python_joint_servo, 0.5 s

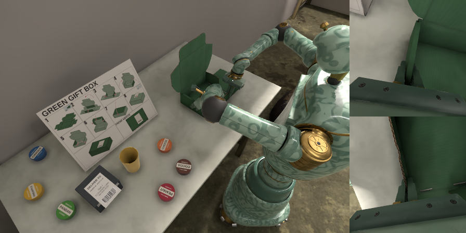R joints 92 49 -104 118 -119 77 -31, 410 -164 952, 4 21 -98, 98 -20 0, 3. L joints 105 6 -127 91 -137 57 79, 552 2 941, 53 -11 -84, -20 -98 1, 13. Torso joints 365. Base. Camera 244 724 1835, 32 -53 -79, -86 -50 -1
right.servo_j([1.612, 0.861, -1.808, 2.055, -2.079, 1.336, -0.540])
right.gripper.move(0.003)
left.servo_j([1.827, 0.111, -2.209, 1.591, -2.387, 0.991, 1.380])
left.gripper.move(0.013)
torso.move(0.365)
base.move(0.000, 0.000, 0.000)

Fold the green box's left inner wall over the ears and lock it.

right.servo_j([1.608, 0.860, -1.808, 2.048, -2.077, 1.333, -0.538])
right.gripper.move(0.000)
left.servo_j([1.800, 0.096, -2.221, 1.563, -2.391, 0.983, 1.378])
left.gripper.move(0.010)
torso.move(0.364)
